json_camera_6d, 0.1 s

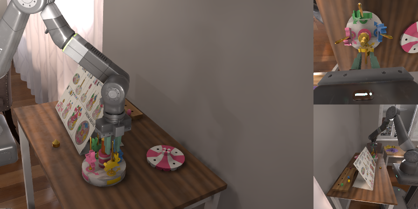R -152 152 1070, -10 89 45, 81 -19 56, 25. Base. Camera 1570, 10 -89 -45
{"arm": {"position": [-0.152, 0.152, 1.070], "rotation": [-0.578, -0.424, 0.698, 0.810, -0.189, 0.556], "gripper": 0.025}, "base": [0.000, 0.000, 0.000]}

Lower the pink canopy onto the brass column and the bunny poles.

{"arm": {"position": [-0.151, 0.146, 1.067], "rotation": [-0.578, -0.424, 0.698, 0.810, -0.189, 0.556], "gripper": 0.025}, "base": [0.000, 0.000, 0.000]}
